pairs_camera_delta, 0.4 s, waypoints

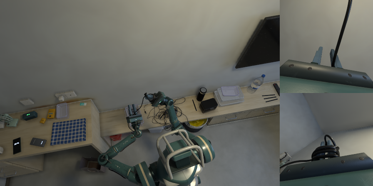R 52 27 1232, -75 -17 -64, 57 -66 -49, 9. L -64 99 1408, -24 -95 18, 83 -10 55, 26. Base. Camera 1998, -7 -50 -86

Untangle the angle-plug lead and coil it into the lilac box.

R: position x=+0 y=+0 z=-1 grip=-9 | L: position x=+0 y=+0 z=+0 | base forward=+0 left=+0 turn_left=+0.0
